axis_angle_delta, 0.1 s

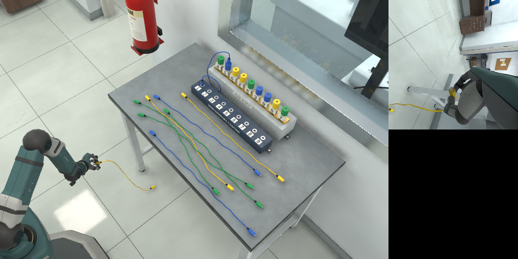R 521 254 499, 58 -21 -79, 34 94 0, 3, tips 18 34 106, 19 59 108, 7 45 63. Base. Camera 303 -765 2125, 37 43 -82, 74 -67 -1

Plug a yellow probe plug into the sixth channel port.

position: 0.0 0.0 2.0; gripper: 0.0; thumb: 0.0 0.3 -0.2; index: 0.1 -0.4 -0.2; middle: 0.0 0.0 0.1
base: 0.0 0.0 0.0
